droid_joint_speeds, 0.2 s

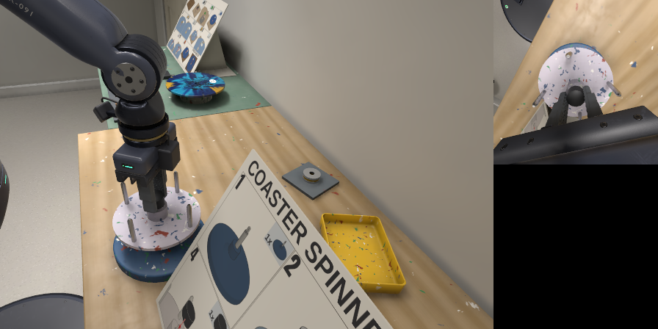R joints 20 33 98 0 49 -164, 443 -140 117, 0 0 -100, 59 81 0, 29. Torso joints 547. Base. Camera 408 -563 496, 34 72 -60, 92 -39 6

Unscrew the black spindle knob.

[0.00, 0.02, 0.00, 0.00, -0.02, -0.05, 0.84, -0.001, 0.000, 0.000, 0.00]
